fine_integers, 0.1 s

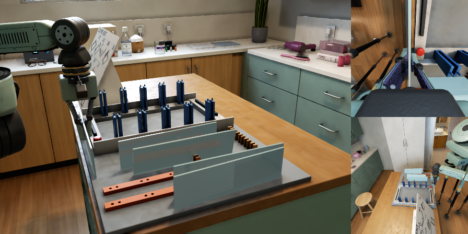R 460 100 75, 0 0 -100, 94 -34 0, 5. Base. Camera 149 -623 405, 60 71 -37, 75 -66 -3
45959,10049,7456,25711,18051,-24,451,0,0,0

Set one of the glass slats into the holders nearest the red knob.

45944,10113,8827,25705,18050,-22,17,-20,-16,0
